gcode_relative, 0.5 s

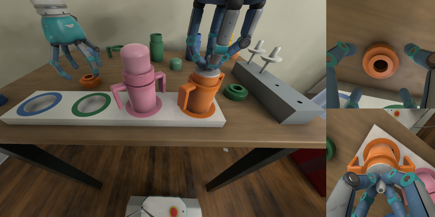R 356 -74 925, 0 0 -100, 17 99 0, 7, tips 0 -10 122, 10 0 122, 0 11 122, -11 0 122. L 474 256 851, 0 0 -100, 88 -47 0, 85, tips 0 49 123, 49 0 123, 0 -49 123, -49 0 123. Base. Camera 158 3 1003, 71 2 -71, 3 -100 0

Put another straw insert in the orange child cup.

T1 G91 G1 X0.1 Y0.0 Z3.0 A0.0 B0.0 C0.0 S17.1
T1 M100 (thumb) 0.0 -14.8 5.3
T1 M100 (index) 17.8 -1.0 7.4
T1 M100 (middle) 0.0 18.6 7.4
T1 M100 (ring) -18.7 -1.0 7.4
T2 G91 G1 X0.3 Y0.1 Z-27.3 A0.0 B0.0 C0.0 S67.0
T2 M100 (thumb) 0.0 -5.8 0.0
T2 M100 (index) -5.0 0.0 0.0
T2 M100 (middle) 0.0 5.8 0.0
T2 M100 (ring) 5.8 0.0 0.0
